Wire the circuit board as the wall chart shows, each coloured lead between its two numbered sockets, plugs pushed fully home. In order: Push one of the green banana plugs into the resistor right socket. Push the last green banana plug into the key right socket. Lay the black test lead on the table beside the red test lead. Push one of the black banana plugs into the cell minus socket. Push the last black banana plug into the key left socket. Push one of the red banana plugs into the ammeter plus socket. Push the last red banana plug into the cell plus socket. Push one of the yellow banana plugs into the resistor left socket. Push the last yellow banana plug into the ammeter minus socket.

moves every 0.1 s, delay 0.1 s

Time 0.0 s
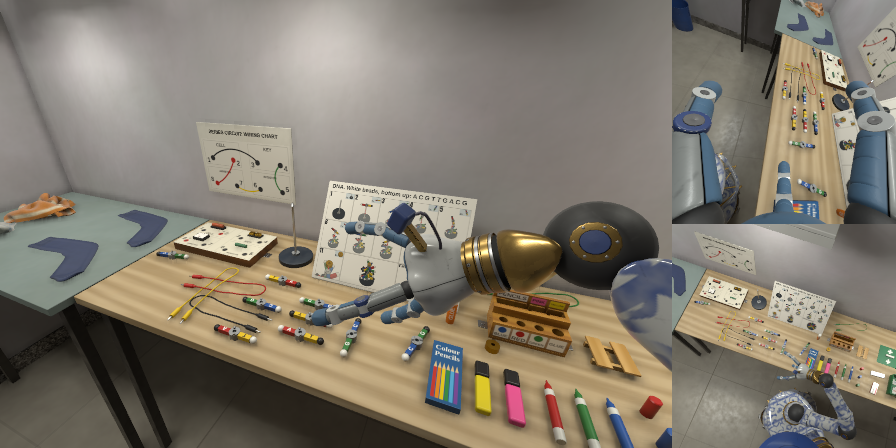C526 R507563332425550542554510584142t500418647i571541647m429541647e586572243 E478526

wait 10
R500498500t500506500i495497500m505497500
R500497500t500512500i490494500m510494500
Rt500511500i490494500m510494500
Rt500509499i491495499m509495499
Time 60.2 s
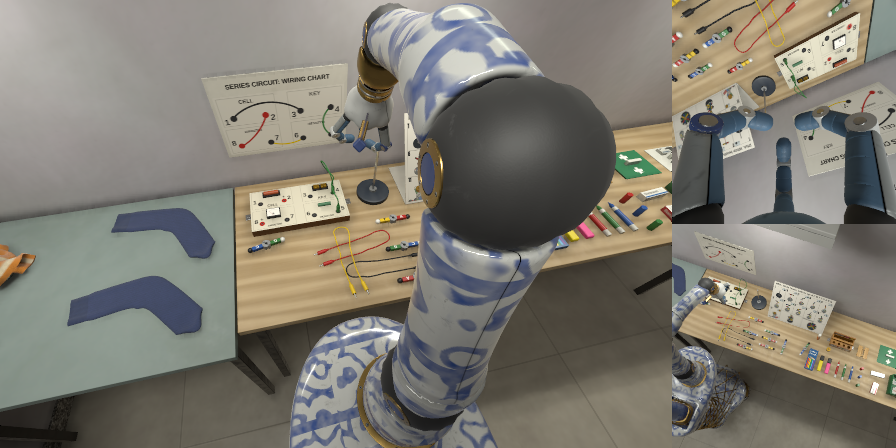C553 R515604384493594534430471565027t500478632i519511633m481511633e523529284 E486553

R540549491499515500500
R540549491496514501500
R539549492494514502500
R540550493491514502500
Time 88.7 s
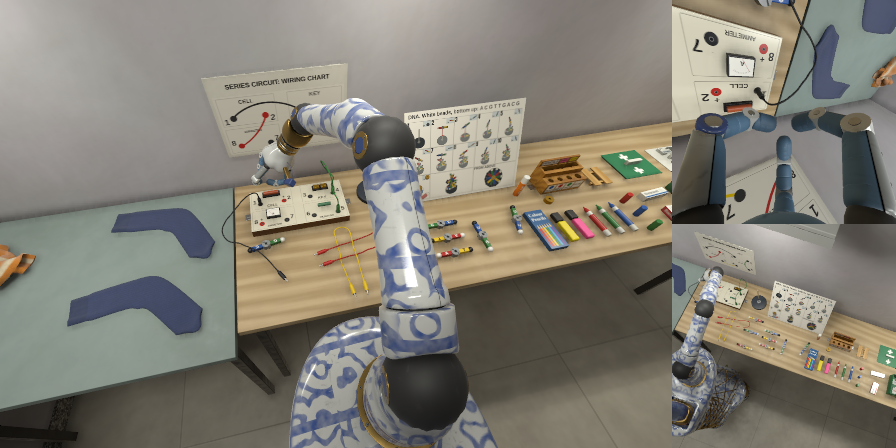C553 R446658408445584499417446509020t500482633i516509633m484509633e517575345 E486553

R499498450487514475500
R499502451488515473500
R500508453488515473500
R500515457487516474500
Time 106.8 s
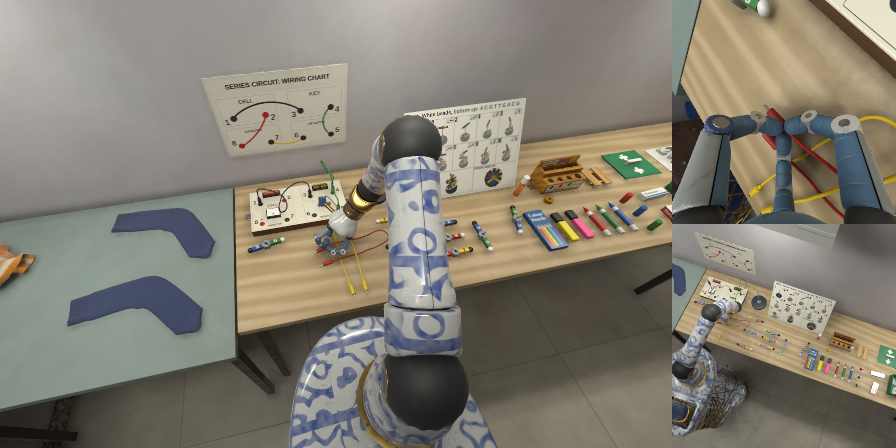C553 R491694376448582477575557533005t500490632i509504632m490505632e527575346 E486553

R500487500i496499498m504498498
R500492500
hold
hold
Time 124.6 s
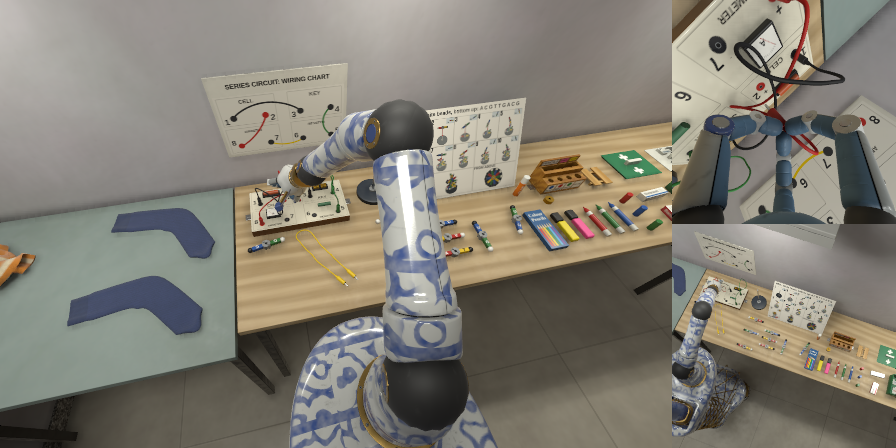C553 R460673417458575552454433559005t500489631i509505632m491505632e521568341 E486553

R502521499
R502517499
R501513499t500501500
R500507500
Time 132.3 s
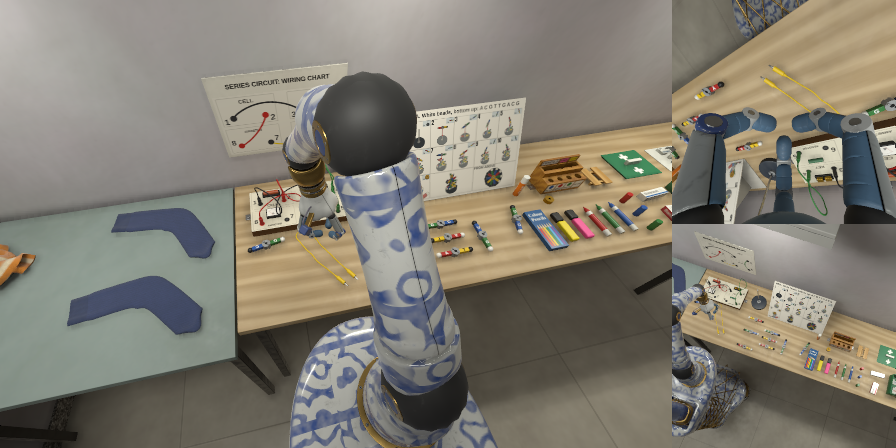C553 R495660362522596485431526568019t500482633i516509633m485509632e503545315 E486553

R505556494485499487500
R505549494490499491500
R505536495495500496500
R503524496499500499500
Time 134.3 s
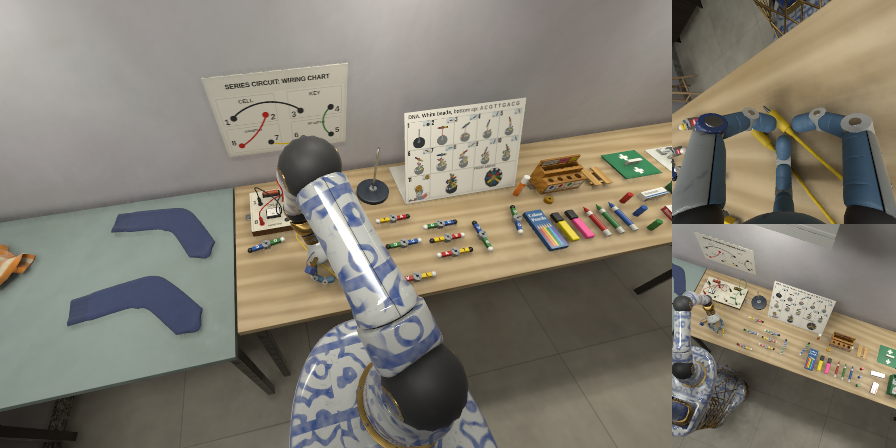C553 R502699352542582462439557555019t500482633i516509633m485508632e489578336 E486553

hold
R500502500t500505500i496498500m505498500
Rt500504500i495498500m505497500
Rt500499500i495498500m505498500
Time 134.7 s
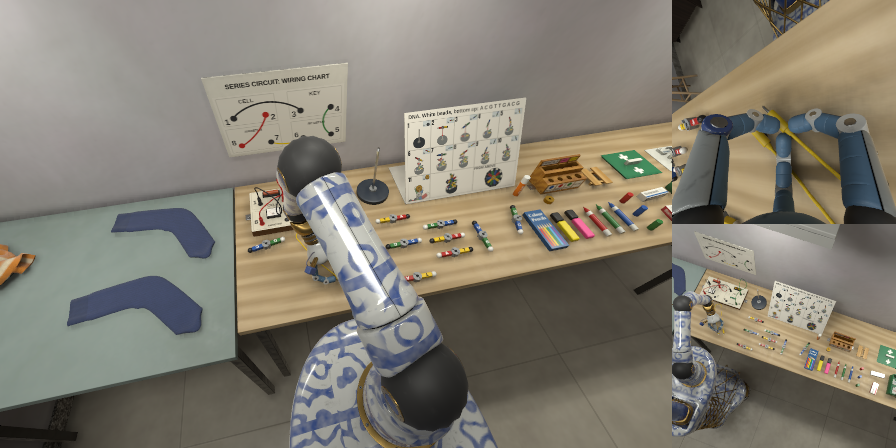C553 R502699352542582462439557555011t500487633i512506633m488506633e489578336 E486553

R500502500i495498500m501500499
Rt500501500i499499499m503499498
Rt500503499i496499497m505498497
R501498499i497499497m505498497
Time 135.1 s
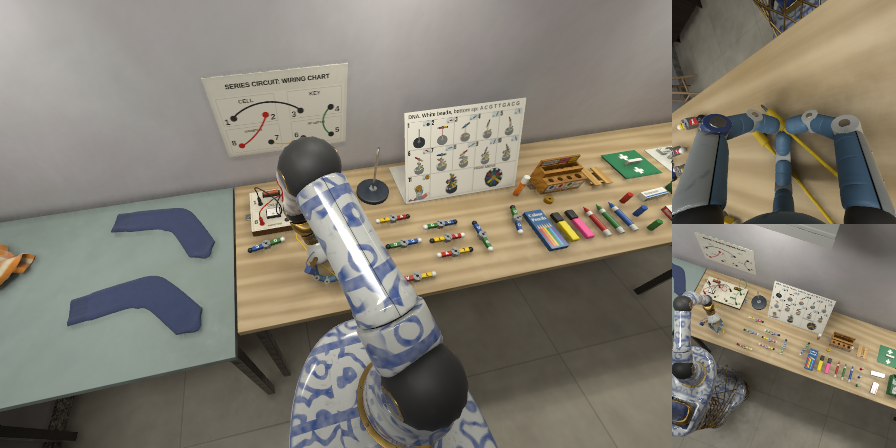C553 R502699352542582462439557555008t500486632i510505634m490505633e489578337 E486553

R500494499
R500490500
R500487500m503499498
R500485500
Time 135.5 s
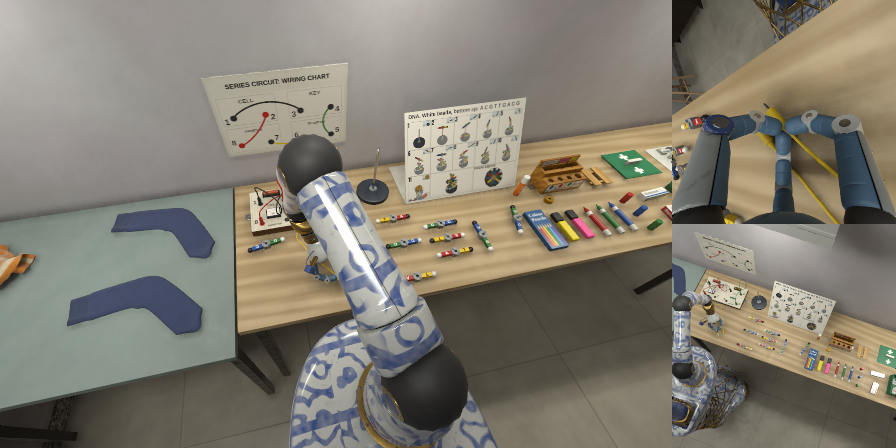C553 R502697352542582462439557555005t500489632i509505632m491504633e489576336 E486553

R500484500t500501500
R501485500
R501487500
R500492500m504499498
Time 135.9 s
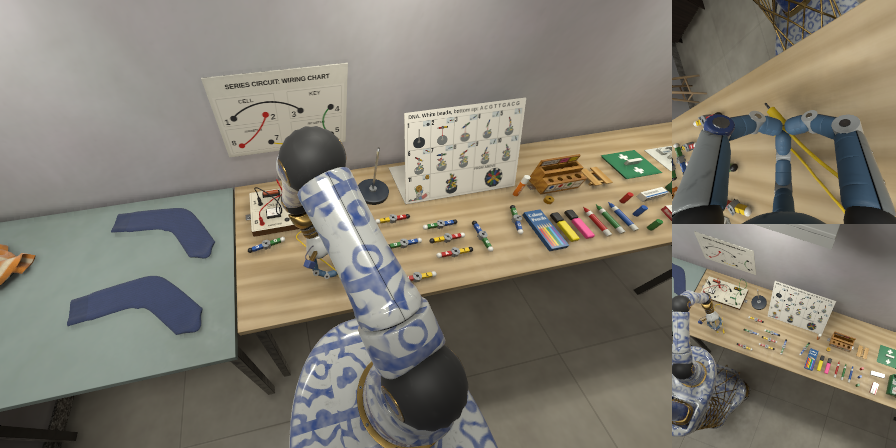C553 R502690352542582462439557555004t500489631i509505632m491504633e491570333 E486553

hold
hold
hold
R500489501501500500500
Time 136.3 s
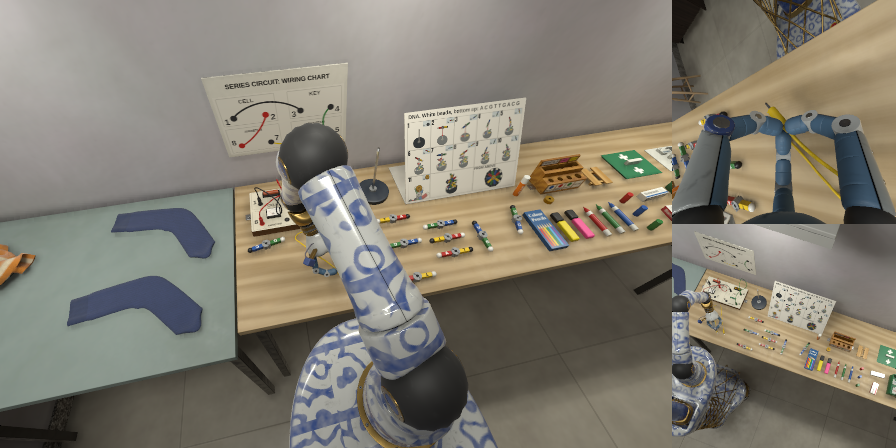C553 R502689352542582462439557555004t500489631i510505632m491504633e491570333 E486553

R499477502503502499500
R498467506509505499500
R496460512516508499500
R494460518521511500500
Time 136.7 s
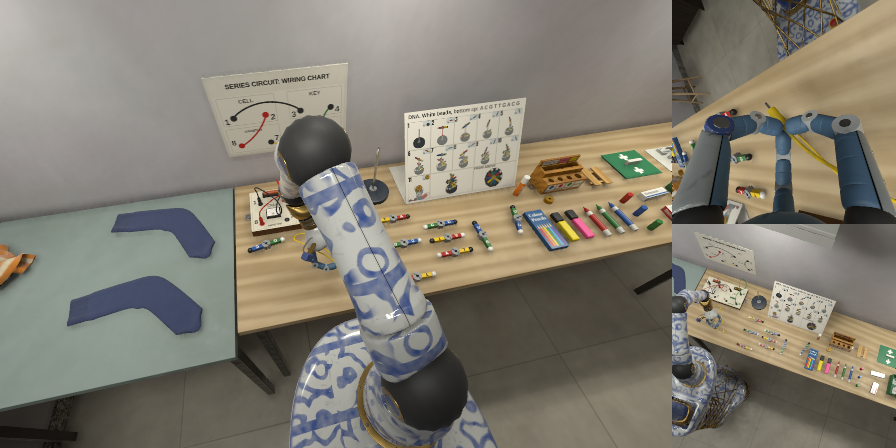C553 R502680354542584466441554561004t500489631i510505633m491504633e492563328 E486553

R492465521523513502500
R492469522524514504500t500501500
R493472520524514505500i496499498
R494473519522514506500
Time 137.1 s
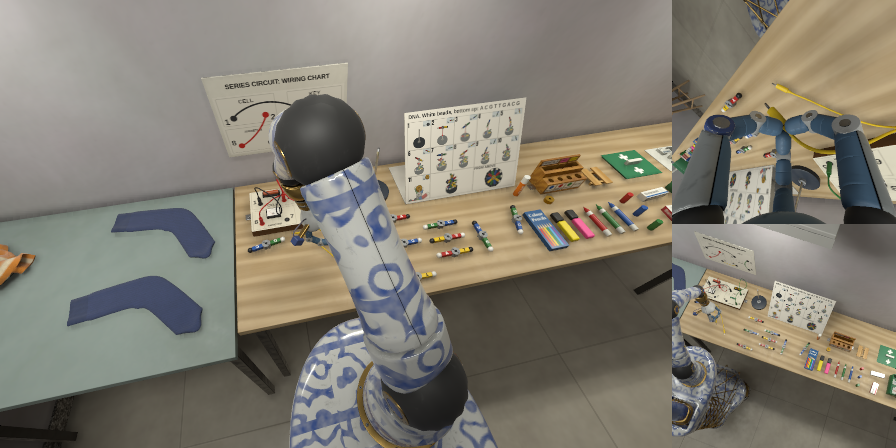C553 R498665363535593489454527585004t500489631i510505633m491504633e495549315 E486553

R493473521522515507500m504498497
R491476525521517507500i496498497
R489480529520519506500
R488489534519519505500
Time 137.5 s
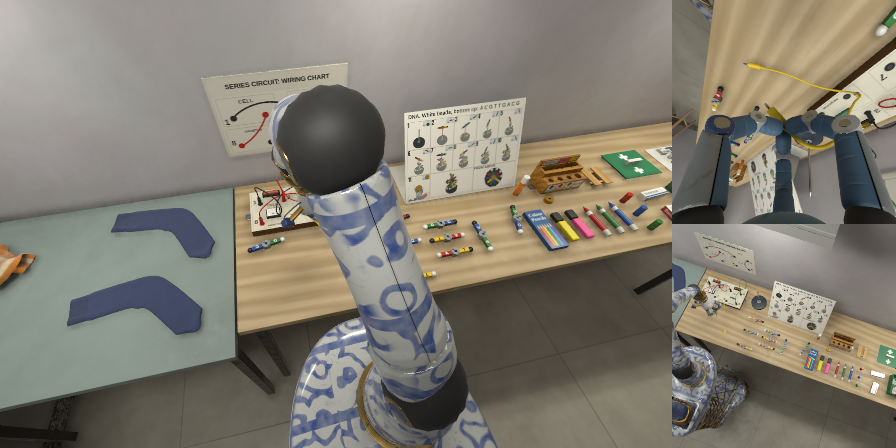C553 R495654373526596513475494597004t500490632i509505633m491504633e498542306 E486553

R487499537519519503500
R486509537520520502500
R486517535521519502500
R487525533521517503500
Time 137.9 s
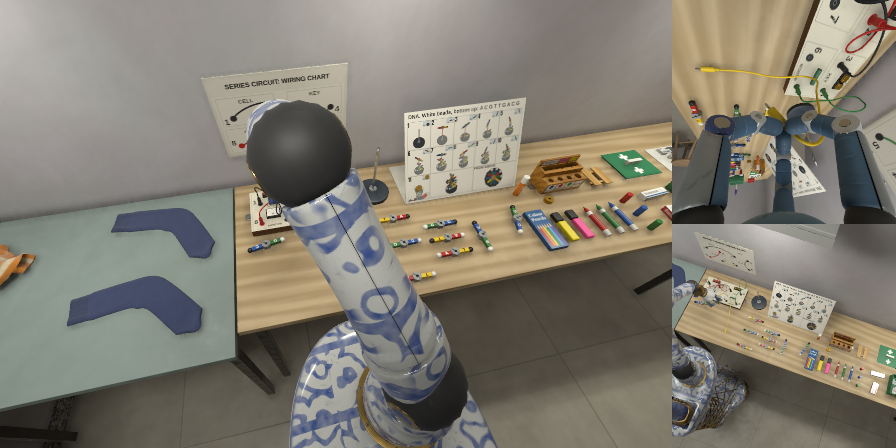C553 R490652389529590532505465594004t500490632i509505633m491504633e488547306 E486553

R489532531522516504500
R490537526521513505500
R492536520517509506500
R496531512512506505500
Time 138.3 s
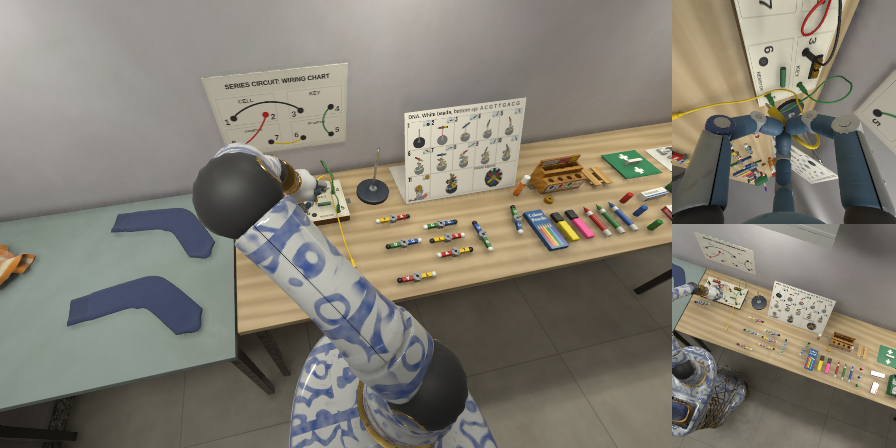C553 R485665403534579550529440575004t500490632i509505633m491504633e470564307 E486553

R499525506507503503500
R499520502
R500516500i496499498m504499498
R501510500
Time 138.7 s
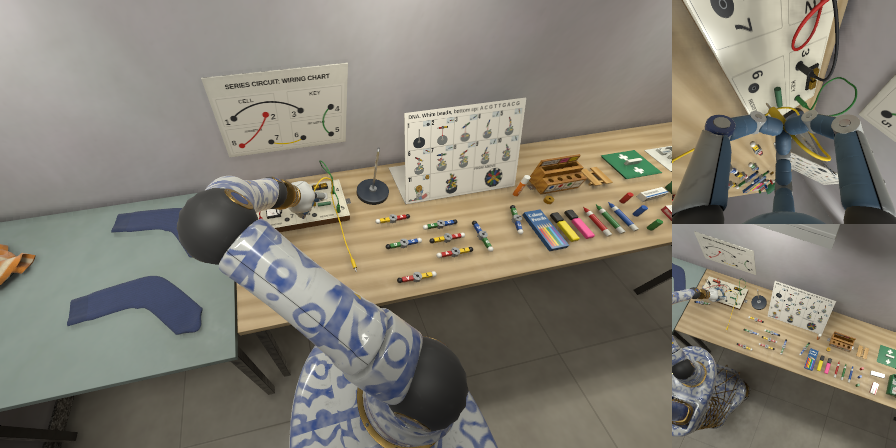C553 R484675407534575558536433565004t500490632i509505633m491504633e462577308 E486553

hold
hold
hold
R500506498
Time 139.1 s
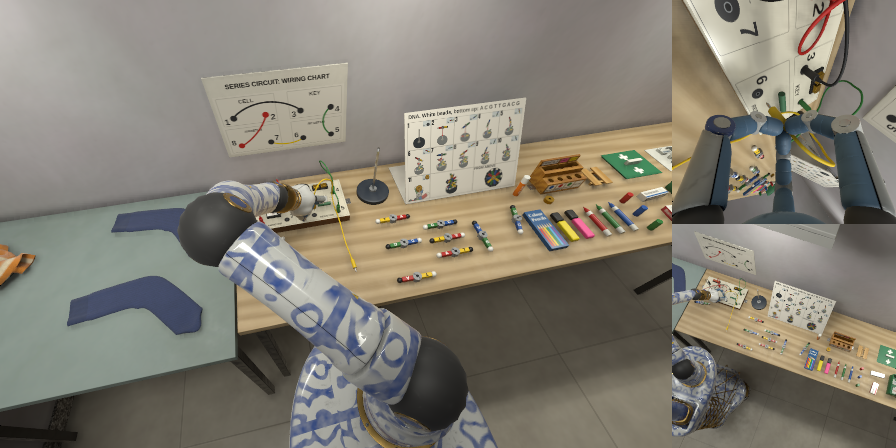C553 R484678407534574558536433565004t500490632i509505633m491504633e461579308 E486553

R500512497
R500512498
R500509500
R500507500
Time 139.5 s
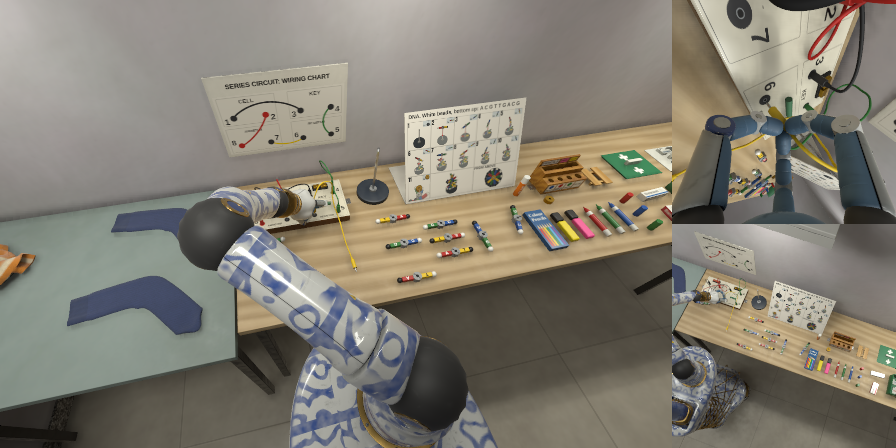C553 R484682406534574558536433565004t500490632i509505633m491504633e460581309 E486553

R500506500
hold
hold
hold
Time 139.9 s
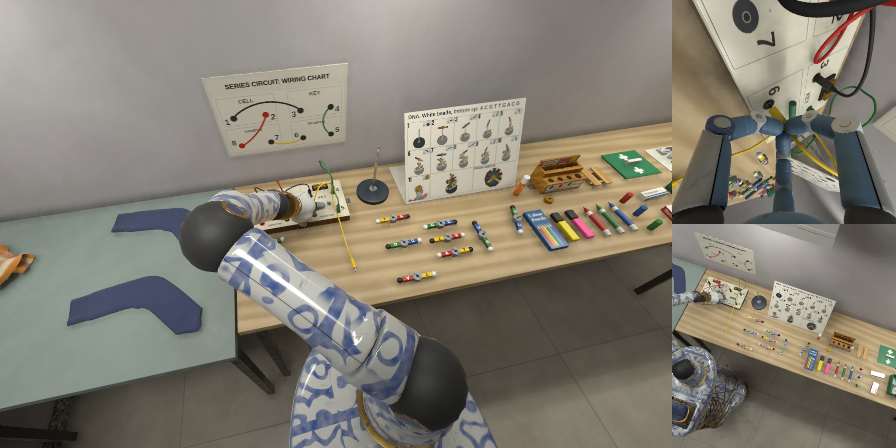C553 R484684407534574558536433565004t500490632i509505633m491504633e459584309 E486553

R500503499t500502499i495497497m505498496
R499505499m506497496
R500507500t500502499i494497496
R501509501i493496495m507497495
R501511501t500503499i492496495m508496495
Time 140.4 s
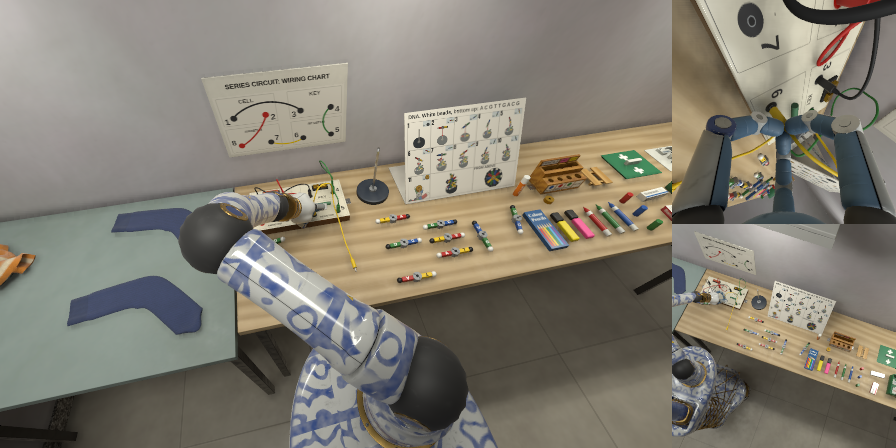C553 R483686406534574558536433565004t500491631i510505633m491504633e458585309 E486553

R501511501
R501509500t500502499m508495495
hold
R501504500
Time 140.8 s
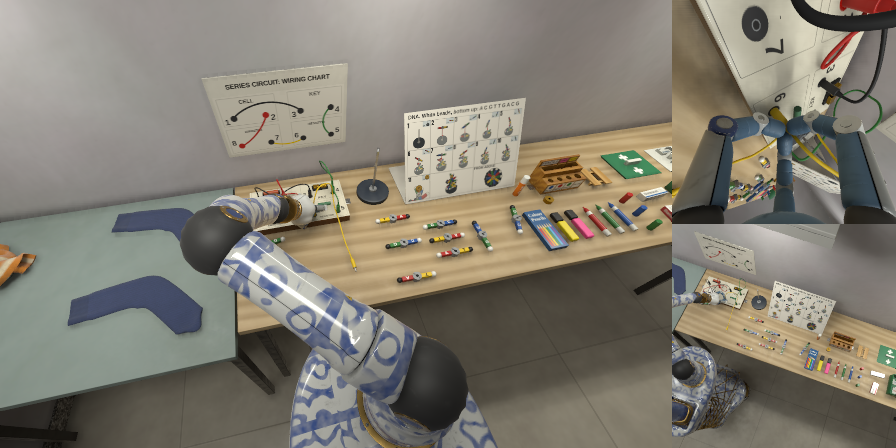C553 R483687407533574558536433565004t500493630i510507633m491506633e458587310 E486553

R501501500m508494495
R501498500
R501497500
Ri491496495
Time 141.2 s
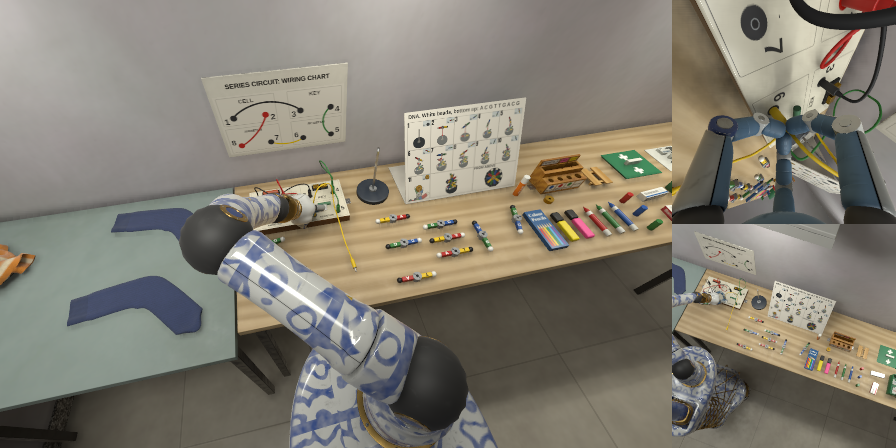C553 R483687406533574558536433565002t500493630i510505633m492504633e458585309 E486553

Rt500502499m508496494
R500499499
hold
R500500500i491497494
Rt500502499
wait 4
Rt500500499i493498495m507498495
R500499499t500495501i499501498m500501498
Rt500490502i505505499m494505499
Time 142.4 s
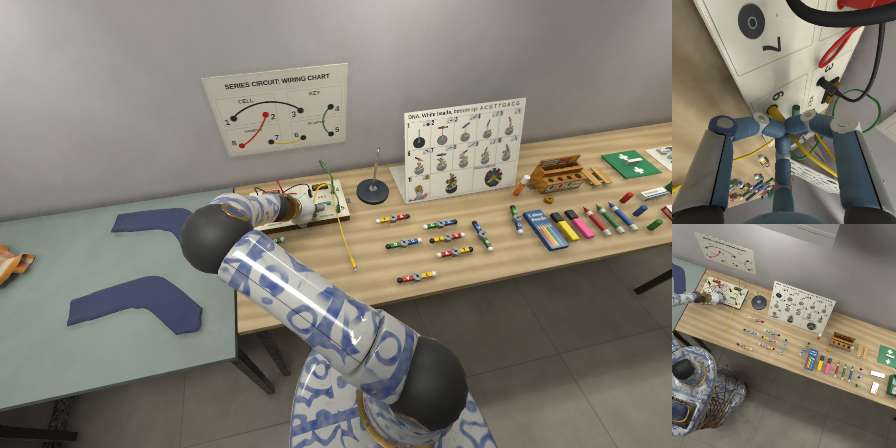C553 R483686407534574558536433565002t500492630i510504633m492503633e458585309 E486553

Ri506505500m493506500
Ri506505501m493505501
Rt500498501
Ri501501500m499501500
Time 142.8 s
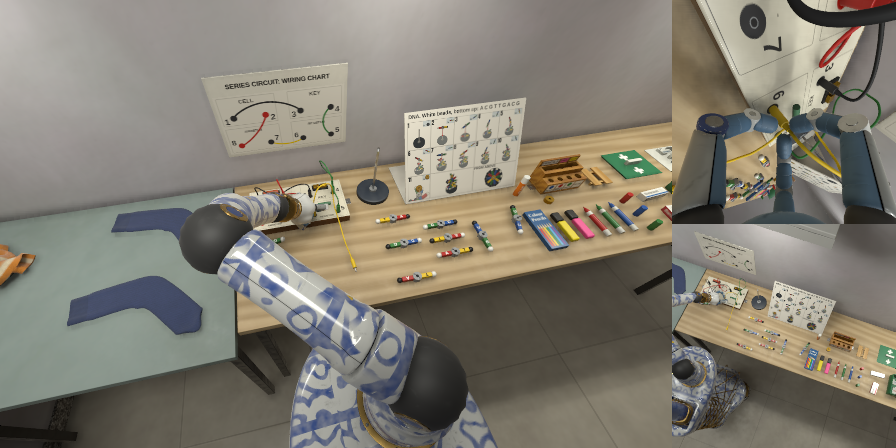C553 R483686406534574558536433565017t500483632i515508633m486508632e458585309 E486553

Rt500499500
R500499500
R500498500
R498493496
R496487492
